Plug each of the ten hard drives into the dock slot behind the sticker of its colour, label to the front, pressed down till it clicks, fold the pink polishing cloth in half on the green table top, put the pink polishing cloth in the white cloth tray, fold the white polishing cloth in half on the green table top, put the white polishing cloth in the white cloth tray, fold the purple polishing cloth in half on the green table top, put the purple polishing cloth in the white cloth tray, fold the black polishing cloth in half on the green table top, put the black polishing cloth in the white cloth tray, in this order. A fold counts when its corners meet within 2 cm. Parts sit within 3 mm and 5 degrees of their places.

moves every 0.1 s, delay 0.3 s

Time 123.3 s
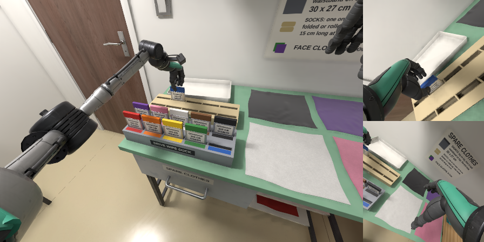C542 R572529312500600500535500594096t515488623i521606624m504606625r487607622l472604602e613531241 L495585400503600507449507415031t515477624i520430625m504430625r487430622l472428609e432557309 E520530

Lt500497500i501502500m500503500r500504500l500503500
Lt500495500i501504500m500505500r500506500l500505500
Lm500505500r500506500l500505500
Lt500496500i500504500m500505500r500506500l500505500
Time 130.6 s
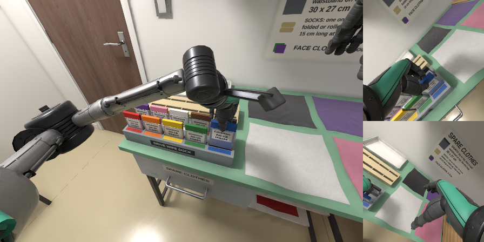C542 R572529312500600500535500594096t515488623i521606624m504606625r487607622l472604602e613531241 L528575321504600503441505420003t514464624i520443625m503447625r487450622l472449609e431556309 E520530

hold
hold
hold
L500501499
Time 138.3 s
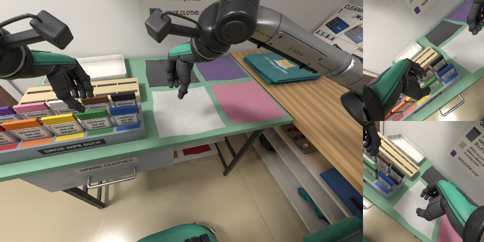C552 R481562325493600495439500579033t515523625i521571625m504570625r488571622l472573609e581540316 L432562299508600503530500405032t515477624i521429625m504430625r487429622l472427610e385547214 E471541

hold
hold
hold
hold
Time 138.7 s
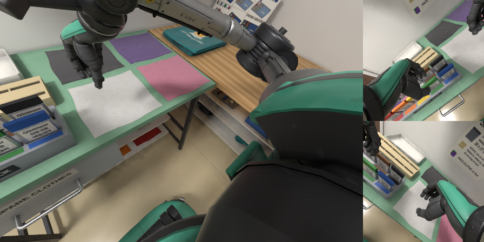C554 R456561316494600493420500560033t515523625i521571625m504570625r488571622l472573609e554540335 L416561279507600505554500416032t515477624i521429625m504430625r487429622l472427610e392547184 E455545

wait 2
B500497499
B501489497
B502477493
B503465488
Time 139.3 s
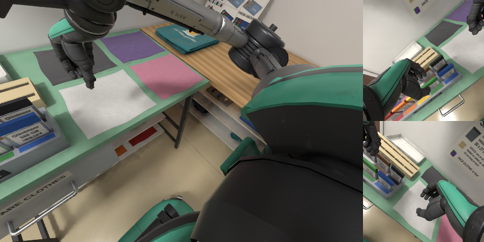C554 R455561316495600493420500560033t515523625i521571625m504570625r488571622l472573609e554540335 L415561278507600505555500416032t515477624i521429625m504430625r487429622l472427610e393547184 E455545

B503454484
B503445482
B504439481
B504436479
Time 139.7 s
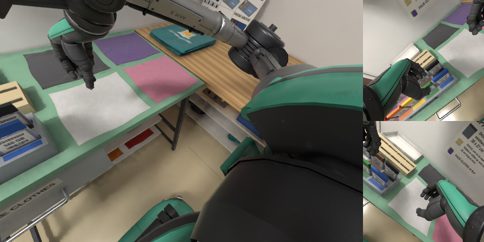C553 R455561316495600493420500560033t515523625i521571625m504570625r488571622l472573609e557540337 L415561278507600505555500416032t515477624i521429625m504430625r487429622l472427610e395547187 E455545

B504436479
B504439480
B504444482
B504452484
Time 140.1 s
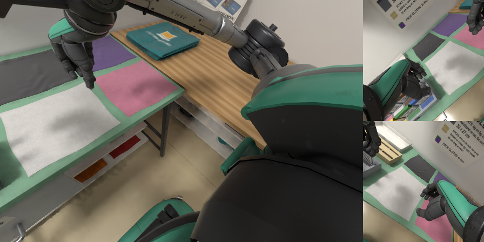C554 R455561316495600493420500560033t515523625i521571625m504570625r488571622l472573609e557540337 L415561278507600505555500416032t515477624i521429625m504430625r487429622l472427610e395547187 E455545

B503463488
B502476492
B501488496
hold
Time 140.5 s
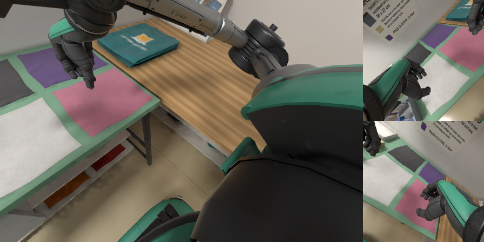C554 R455561316494600493420500560033t515523625i521571625m504570625r488571622l472573609e554540335 L415561278507600505555500416032t515477624i521429625m504430625r487429622l472427610e393547184 E455545

hold
hold
hold
hold
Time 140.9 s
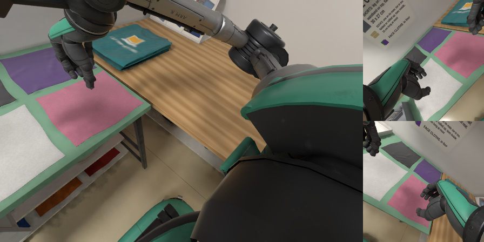C554 R455561316494600493420500560033t515523625i521571625m504570625r488571622l472573609e554540335 L415561278507600505555500416032t515477624i521429625m504430625r487429622l472427610e392547183 E455545

hold
hold
E501500
E516497
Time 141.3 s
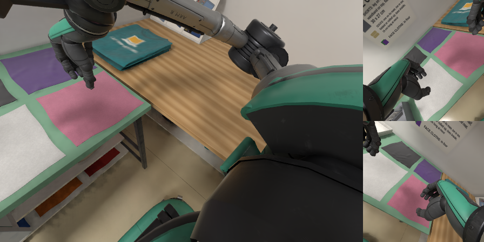C554 R455561316494600493420500560033t515523625i521571625m504570625r488571622l472573609e553540335 L415561278507600505555500416032t515477624i521429625m504430625r487429622l472427610e392547183 E455545

E544491
E578485
E604479
E612478
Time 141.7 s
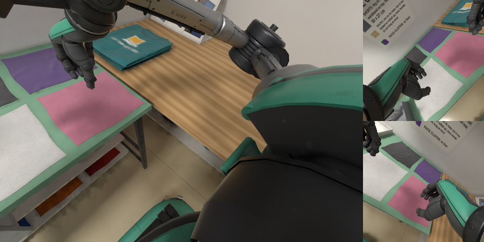C554 R460561318494600493423500564033t515523625i521571625m504570625r488571622l472573609e559540332 L418561283507600505550500413032t515477624i521429625m504430625r487429622l472427610e390547189 E458544

E599480
E568487
hold
hold
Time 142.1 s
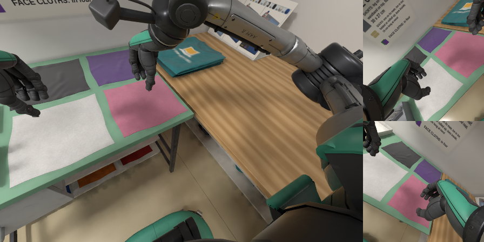C552 R501562326492600496456500590033t515523625i521571625m504570625r488571622l472573609e597541298 L448562311509600501510500401032t515477624i521429625m504430625r487429622l472427610e384548237 E483539

hold
hold
hold
hold
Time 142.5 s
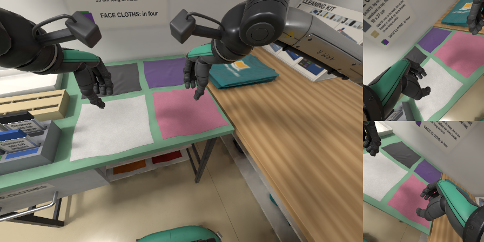C551 R514563325492600497468500595033t515523625i521571625m504570625r488571622l472573609e605541285 L459563317509600500498500400032t515477624i521429625m504430625r487429622l472427610e386548252 E490538

R503502501 L503502500
R506504502 L507504501
R511508504 L513508502
R516511505 L518511503
R521516507 L524515505
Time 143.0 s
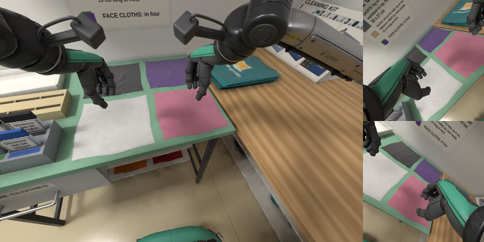C551 R515563326492600497468500595033t515523625i521571625m504570625r488571622l472573609e606541284 L461564317509600500498500400032t515477624i521429625m504430625r487429622l472427610e387549252 E490538

R526519509 L530519506
R530522511500499500500 L534522507500499500500
R533524512 L537523507
R534525513 L537524507
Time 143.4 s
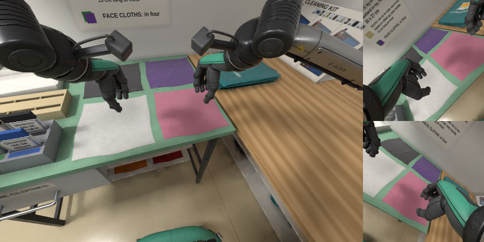C551 R524571329492600497468500595033t515523625i521571625m504570625r488571622l472573609e613543277 L472571319509600500498500400032t515477624i521429625m504430625r487429622l472427610e393552259 E490538

R533526512 L537525506e525510519
R530528511 L534528506e524510515
R526532510 L531530506e522512511
R519533507500499500500 L523533504501499500500e517514505
